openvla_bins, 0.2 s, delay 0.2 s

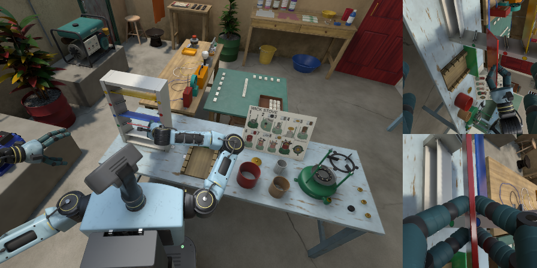R -251 -28 1042, -40 -17 90, 23 -97 -9, 0, tips 19 -6 130, 19 9 130, -19 9 130, -19 -6 130. L -564 54 824, 48 -11 87, 28 -92 -28, 112, tips 19 66 131, 19 -66 131, -19 -66 131, -19 66 131. Base. Camera 1098, 3 -68 -73

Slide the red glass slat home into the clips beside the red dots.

95 113 121 148 132 126 0 128 127 129 128 128 127 128 128 128 128 128 128 128 128 128 128 128 128 255 128 128 128 128 128 128 128 128 128 128 128 128 128 128 128
